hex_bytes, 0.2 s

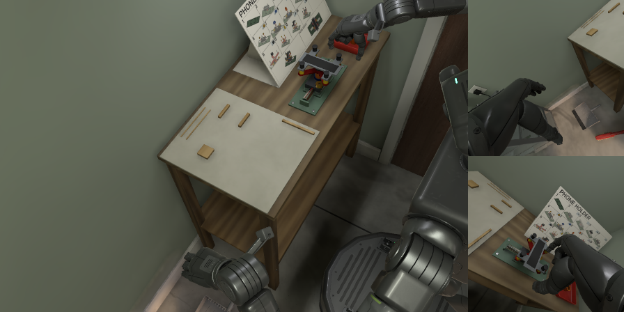R 238 914 946, -6 100 3, -84 -7 54, 50, tips 15 2 124, 15 90 125, 7 44 73, -10 40 63, -22 40 57. L -138 938 294, 0 100 0, 82 0 -57, 96, tips 15 12 123, 21 -106 124, 4 -106 125, -13 -107 122, -28 -104 102. Base. Camera 1926, -9 84 54, 99 10 0

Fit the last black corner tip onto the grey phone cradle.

6DE71C7E47F37DE7E56D080080080080080080080080080080080080D8087FC80F81080C7F5800800800000800800800800800800800800800800800800800800800800800800
